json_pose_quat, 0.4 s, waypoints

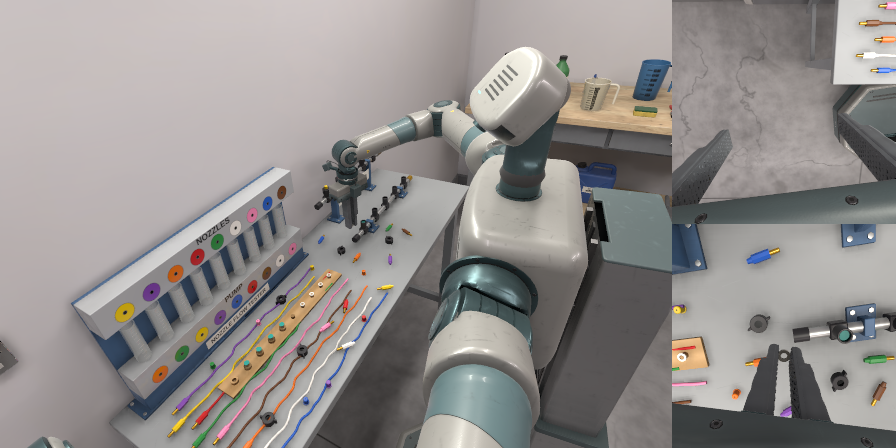R 533 -386 109, 0 0 -100, -42 -91 0, 14. L 397 602 261, 0 0 -100, 0 -100 0, 128. Base. Camera 76 613 876, 38 -73 -57, -91 -40 -9
{"right": {"position": [0.533, -0.386, 0.109], "rotation": [0.001, -0.977, 0.213, 0.002], "gripper": 0.014}, "left": {"position": [0.397, 0.602, 0.261], "rotation": [0.001, 1.000, 0.001, 0.000], "gripper": 0.128}, "base": [0.000, 0.000, 0.000]}

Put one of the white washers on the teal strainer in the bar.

{"right": {"position": [0.522, -0.469, 0.101], "rotation": [-0.002, -0.979, 0.205, 0.003], "gripper": 0.010}}
